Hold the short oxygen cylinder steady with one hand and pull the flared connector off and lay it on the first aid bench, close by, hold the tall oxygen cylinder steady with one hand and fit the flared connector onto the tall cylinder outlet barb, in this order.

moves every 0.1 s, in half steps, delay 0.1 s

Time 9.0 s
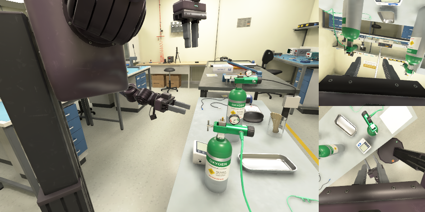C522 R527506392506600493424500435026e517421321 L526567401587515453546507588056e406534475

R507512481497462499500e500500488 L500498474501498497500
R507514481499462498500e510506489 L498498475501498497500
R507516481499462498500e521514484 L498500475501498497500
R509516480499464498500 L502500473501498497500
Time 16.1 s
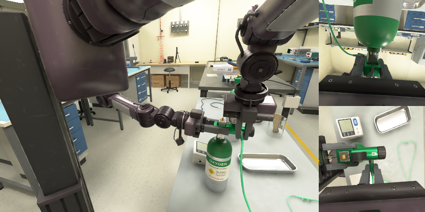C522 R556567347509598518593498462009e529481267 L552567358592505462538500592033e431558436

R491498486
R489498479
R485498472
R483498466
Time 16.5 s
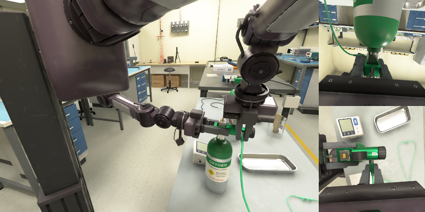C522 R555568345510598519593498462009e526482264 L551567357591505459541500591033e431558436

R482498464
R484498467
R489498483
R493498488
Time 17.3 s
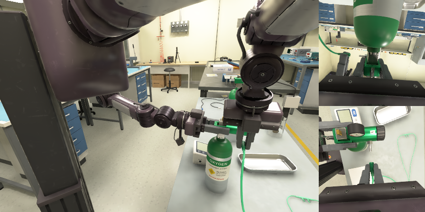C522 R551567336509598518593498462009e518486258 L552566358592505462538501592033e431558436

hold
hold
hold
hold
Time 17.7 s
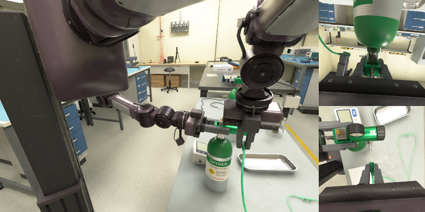C522 R552567336509598518593498462009e518486258 L552566358592505462538501592033e431558436

R507500500
R521502499500498500500
R540506500500494500500
R562512501500492500500
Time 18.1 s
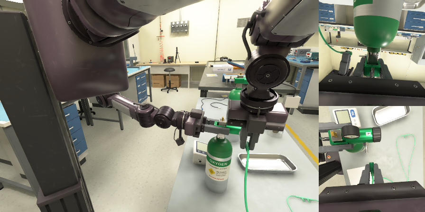C522 R555568336509598518593498463009e519486258 L552566358592505462538501593033e431558436

R580516506500490500500
R592518518500486500500
R588518539500484500500
R578518560502484499500
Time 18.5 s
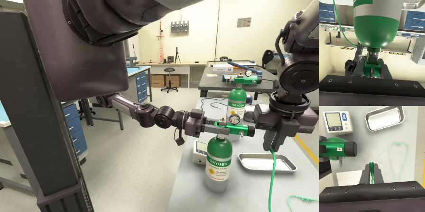C522 R574572339506598519596499472009e529482266 L552566358592505462538501593033e431558436

R554514582501486497500
R533512597499486498500
R514512605500486500500
R502516608502488499500
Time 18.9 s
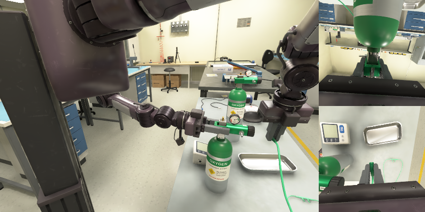C522 R585576358504598519599499483009e543479284 L552566358592505462538501593033e431558436

R492526604502488499500 L497500502
R486534601500486500500
R478544597500486500500
R470550592502488499500e517522586
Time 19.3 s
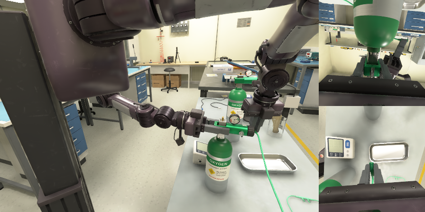C522 R584583380501598520600500494009e551482304 L552566358592505462538501593033e431559436

R466556585502488499500e511530585
R463560580500488500500
R462564578500488500500
R462564578502488499500
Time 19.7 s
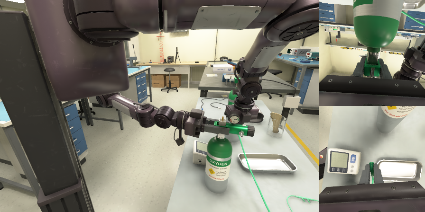C522 R577597399499598520600500503009e554489323 L552566359592505462538501593033e431558436

R460564575502488499500
R461566574500488500500
R467574564500490500500
R473578550501492497500
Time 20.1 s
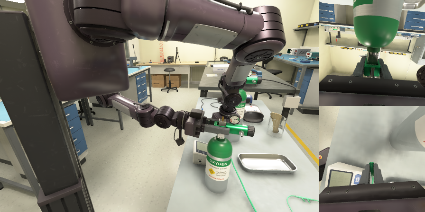C522 R569612416497598520599501512009e550499341 L552566358592505462538501593033e431558435

R483568530501494497500
R491552513
R497534502
R497518499
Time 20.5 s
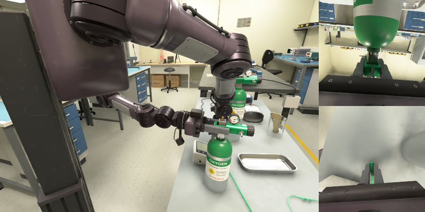C522 R566626421497598520599500516009e542511353 L552566359592505462538501593033e431558435

R500508500
R497504499
R497502499
hold
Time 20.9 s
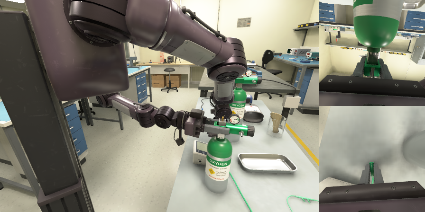C522 R566628421497598520599500515009e540513355 L552566359592505462538501593033e431558435

hold
hold
hold
hold
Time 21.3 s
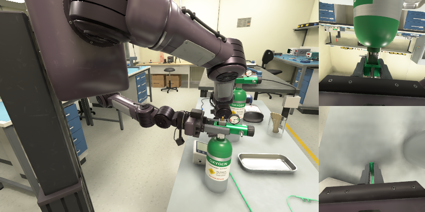C522 R566628421497598520599500515009e540513355 L552566359592505462538501593033e431558435

R498498497
hold
hold
hold
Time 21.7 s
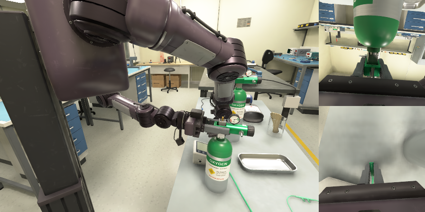C522 R566628421497598520599500515009e540513354 L552566359592505462538501593033e431558435

hold
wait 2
R497498499500500500523 L497500502502500499523
hold
hold
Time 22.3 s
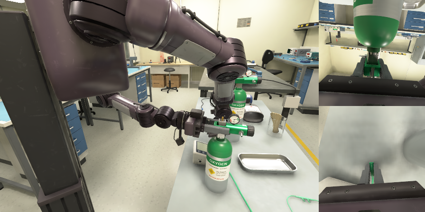C522 R566628421497598520599500515009e540513355 L552566359592505462538501592033e431558436

hold
hold
hold
R499494498 L494498499
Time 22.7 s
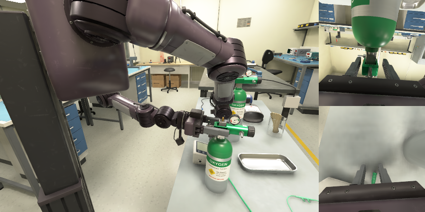C522 R566628421497598520599500515032e540513355 L552567359592505462538500593056e431558436

R499488498 L486498504
R497480499503500501500 L473498510
R497466499 L449496520e467496530
R499452498506500501500 L430494528e453492542
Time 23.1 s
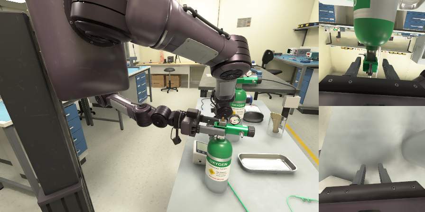C522 R566626421496598521599500515032e542511353 L548566361592505462538500592056e428558437

R497446499507500500500 L423494532e445486544
R497450499506500501500 L429496530500498500500e447482540
R497464499 L449496525501498502500e463484531
R499480498503500501500 L473498517e478490518
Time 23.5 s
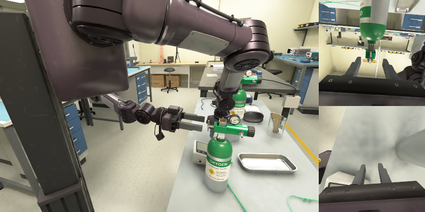C522 R566615421496597525599500515032e547505346 L532566367593506463537500593056e417555447

R498490501 L491500508
R499496498500500500500 L498500501
hold
hold
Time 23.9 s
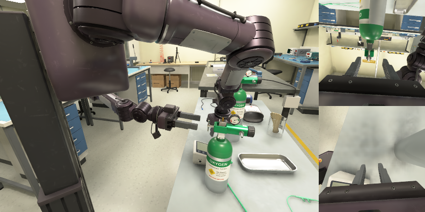C522 R566613421496597526599500516032e548503345 L530566369593506463537500593056e413554449

hold
hold
hold
L499500498
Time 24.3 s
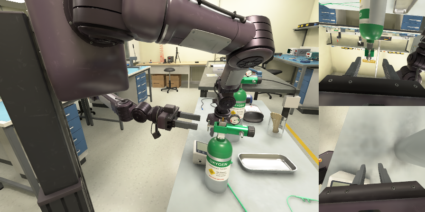C522 R566613421496597526599500516032e548503345 L530565369593506463537500593056e413554449

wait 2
R499496498
R499490491
R504480481497502499500
R513464464493506500500
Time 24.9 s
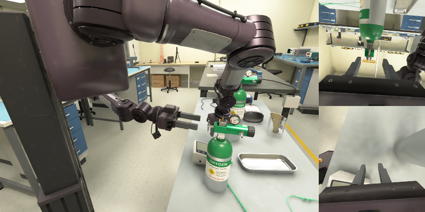C522 R566612420496597525599500516032e548502344 L530566369593506463537500593056e413554449

R516448447490508499500
R520438431486508497500
R522434422483510499500
R523440424481512500500
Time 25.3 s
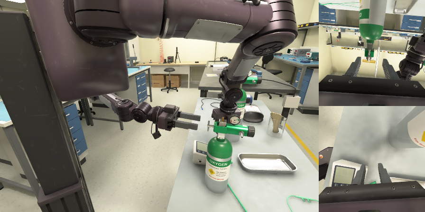C522 R570602410498598518599500510032e552494336 L530566369593506463537500593056e414554449

R518450432483512499500
R511466450487508499500
R507478470491504501500
R503490486
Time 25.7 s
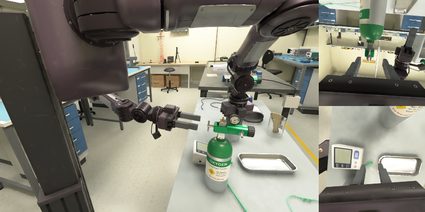C522 R574591395500600507600500502032e553486328 L530566369593506463537500593056e414554449

hold
hold
hold
R496500498499504498494
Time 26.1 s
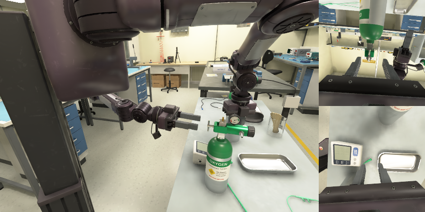C522 R575590394499600505600500502032e553485328 L530566369593506463537500593056e414554449

R496504498499508498500
R495508496500514500500
R494514494500522500500
R493520493499528498500
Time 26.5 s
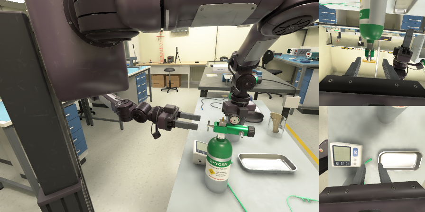C522 R575592393500600505600500495031e553486328 L530566369593506463537500593056e414554449

R492524491497534499500
R494524490498536501500
R492524491500538500500
R491526489499538498500
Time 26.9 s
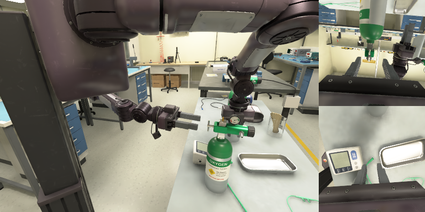C522 R574597391501600503596500471026e553491327 L530566369593506463537500593056e414554449

R491526489498538501500
R492526491498538501500e497518507
R492526491498536501500
R491526489500536500500
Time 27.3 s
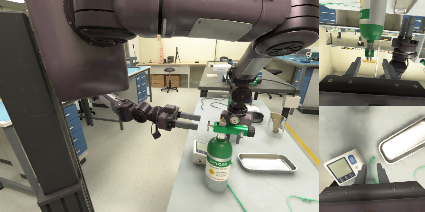C522 R572603389501600502583500444026e553495327 L530566369593506463537500593056e414554449

R491526489500538500500
R491530489498538501500
R492536491498536501500
R491550489498536501500
